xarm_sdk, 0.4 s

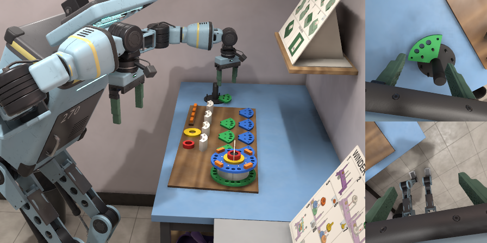R 410 -175 313, 0 0 -100, 0 -100 0, 110. L 378 736 94, -1 1 -100, -56 -83 0, 71. Base. Camera 1046 -1215 841, -38 83 -42, 91 41 0
right.set_servo_cartesian([410.2, -175.1, 313.4, -180.0, 0.0, 0.0])
right.set_gripper_position(850)
left.set_servo_cartesian([378.4, 735.9, 93.9, 179.9, 0.8, -34.1])
left.set_gripper_position(550)
base.move(0.0, 0.0, 0.0)

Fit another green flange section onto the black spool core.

right.set_servo_cartesian([410.3, -175.0, 313.3, -180.0, 0.0, 0.0])
left.set_servo_cartesian([406.3, 664.6, 103.3, 180.0, 0.8, -32.8])
left.set_gripper_position(643)
base.move(0.0, 0.1, 0.0)
